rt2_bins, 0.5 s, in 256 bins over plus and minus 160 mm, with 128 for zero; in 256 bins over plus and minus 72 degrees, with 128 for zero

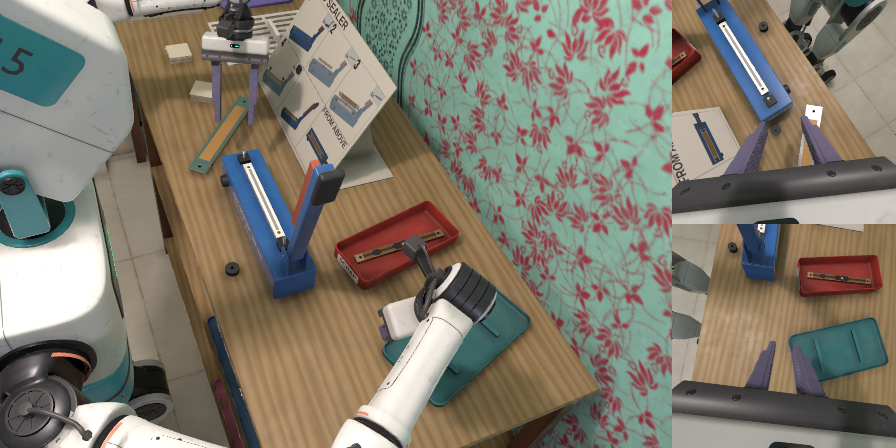R 539 -177 164, 0 38 -93, 100 0 0, 29. L 433 407 135, -14 -36 -92, -93 37 -1, 58. Base. Camera 183 -594 1028, 30 57 -76, 93 -36 10

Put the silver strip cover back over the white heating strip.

0 128 128 128 128 128 128 198 126 197 102 128 129 99 140 128 128 128
